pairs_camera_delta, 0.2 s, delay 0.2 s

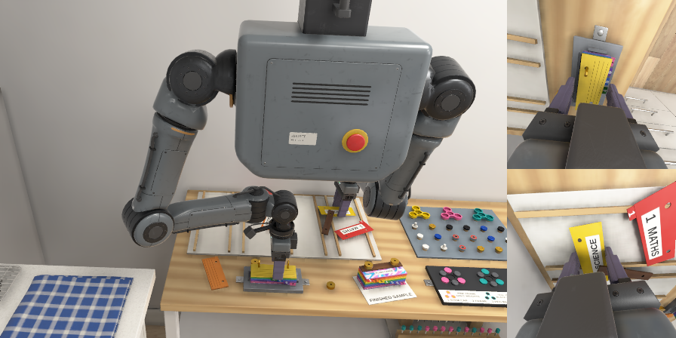R 306 141 1573, -14 86 50, 14 51 -85, 49. L 68 278 1260, -5 86 51, -1 51 -86, 62. Base. Camera 1692, 5 -86 -51

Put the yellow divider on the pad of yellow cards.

R: position x=-4 y=-14 z=+22 rotation rx=+0.1 ry=+0.0 rz=+0.0 grip=-6 | L: position x=-28 y=-34 z=+0 rotation rx=+0.0 ry=+0.0 rz=+0.1 grip=-5
